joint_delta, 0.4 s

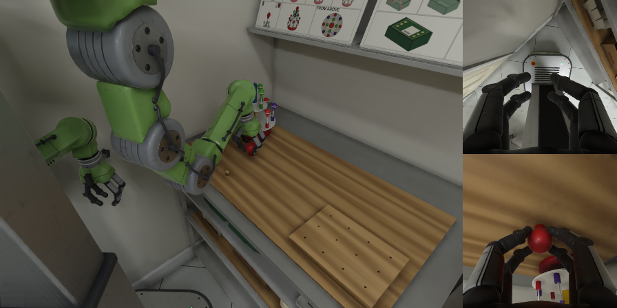R joints 25 -1 20 94 138 121 50, 483 -389 48, 23 -12 -97, 45 89 0, 23, tips 19 -19 148, 18 20 148, -18 21 148, -18 -19 148. L joints -39 -54 53 101 44 -126 173, 241 70 25, 0 0 -100, 0 -100 0, 29, tips 18 23 147, 18 -22 146, -18 -22 146, -18 23 146. Torso joints 737. Base. Camera -320 -386 619, 80 7 -60, 5 -100 -6

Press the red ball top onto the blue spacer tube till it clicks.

R500498509504490517490484t499505497i500495496m500494496r500504497 L500500500500500500500501t500501500i500500501m500500501r500500501 B500500500
